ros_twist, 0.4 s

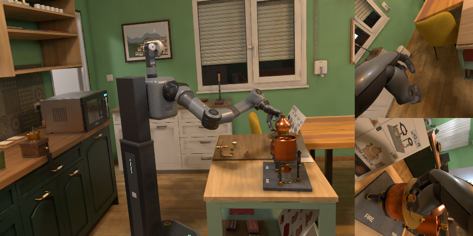R 382 -647 1005, -43 -30 -85, 58 -81 -1, 21, tips 17 28 123, 25 66 125, 6 66 125, -13 41 57. L 522 352 1056, 0 0 -100, -100 9 0, 17, tips 17 -23 108, 26 -69 109, 6 -44 75, -13 -40 67. Base. Camera -1166 -1653 1464, 63 75 -20, 75 -65 -8

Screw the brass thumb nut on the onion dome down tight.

right_twist: {linear: {x: -0.007, y: 0.002, z: 0.005}, angular: {x: 0.07, y: -0.04, z: 1.73}}
right_gripper: {position: 0.026}
right_thumb: {thumb_x: -0.001, thumb_y: -0.006, thumb_z: 0.001}
right_index: {index_x: 0.000, index_y: 0.005, index_z: 0.000}
right_middle: {middle_x: 0.000, middle_y: 0.004, middle_z: 0.000}
right_ring: {ring_x: 0.000, ring_y: 0.000, ring_z: 0.000}
left_twist: {linear: {x: 0.000, y: 0.000, z: 0.000}, angular: {x: 0.00, y: 0.00, z: 0.00}}
left_gripper: {position: 0.017}
left_thumb: {thumb_x: 0.000, thumb_y: 0.000, thumb_z: 0.000}
left_index: {index_x: 0.000, index_y: 0.000, index_z: 0.000}
left_middle: {middle_x: 0.000, middle_y: 0.000, middle_z: 0.000}
left_ring: {ring_x: 0.000, ring_y: 0.000, ring_z: 0.000}
cmd_vel: {linear: {x: 0.000, y: 0.000}, angular: {z: -0.002}}
